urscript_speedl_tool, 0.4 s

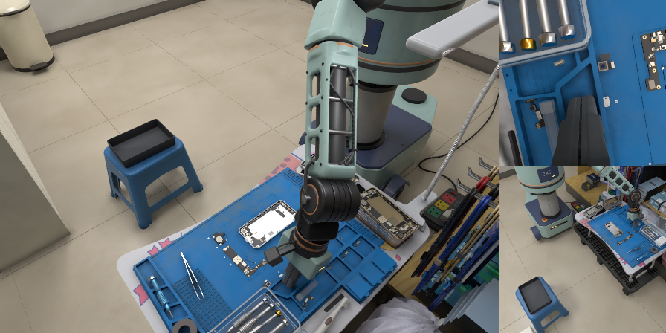R 65 661 308, -26 94 -22, -63 0 77, 0. Camera 1083, -1 71 70, 100 1 0

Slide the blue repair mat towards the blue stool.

speedl(in_tool([-0.003, 0.000, 0.009, 0.00, 0.00, 0.00]), a=5)
rq_move(255)
